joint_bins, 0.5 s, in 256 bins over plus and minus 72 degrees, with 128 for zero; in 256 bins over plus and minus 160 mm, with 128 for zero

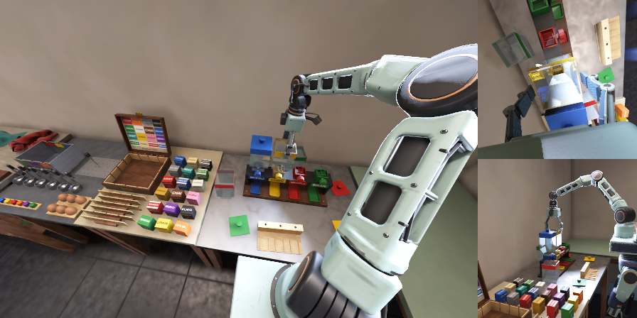R joints 32 41 51 90 147 -65 -64, 561 17 329, 0 1 -100, -100 0 0, 106. Torso joints 436. Base. Camera -2 147 831, 67 10 -74, 15 -99 0

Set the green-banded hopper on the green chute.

129 128 131 115 130 113 119 188 128 128 128 128
